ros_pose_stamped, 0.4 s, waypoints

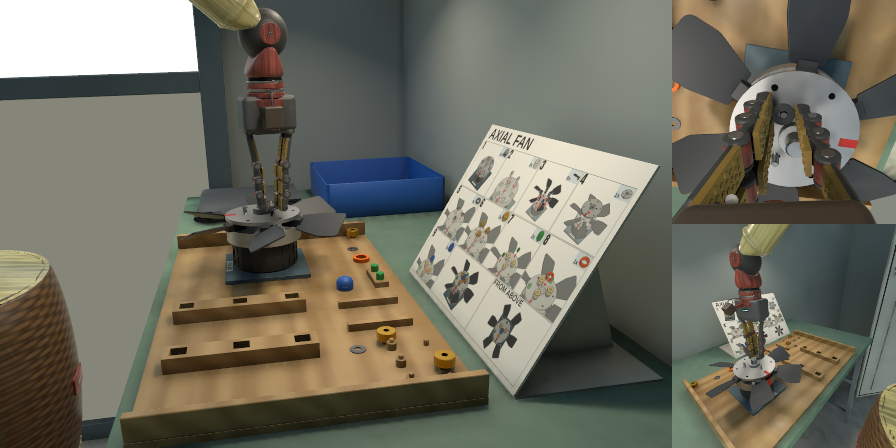R 542 91 149, -1 0 -100, -99 -13 1, 20. Base. Camera 416 -909 387, 23 93 -28, 97 -24 -3
pose: {position: {x: 0.5423, y: 0.0910, z: 0.1492}, orientation: {x: 0.752, y: -0.659, z: -0.002, w: 0.004}}
gripper: {position: 0.0200}
base: {forward: 0.0000, left: 0.0000, turn_left: 0.000}

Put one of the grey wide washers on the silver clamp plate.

pose: {position: {x: 0.5423, y: 0.0912, z: 0.1390}, orientation: {x: 0.752, y: -0.659, z: -0.002, w: 0.004}}
gripper: {position: 0.0180}
